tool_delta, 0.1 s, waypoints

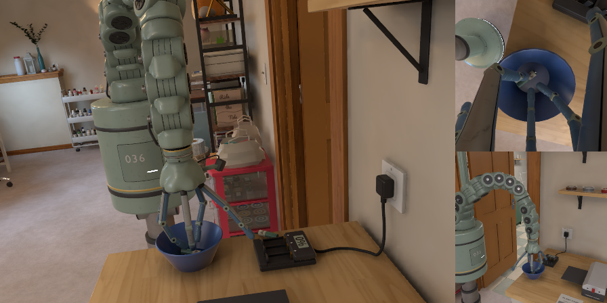R -126 444 748, 1 100 -1, -49 0 -87, 21, tips 0 -17 191, 127 -41 174, 10 13 191, -10 14 192, -125 -40 176. Camera 488, -3 31 95, 99 11 0

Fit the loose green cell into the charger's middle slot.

R504494477501499500501t500500500i509497493m500500500r500500500l490497492
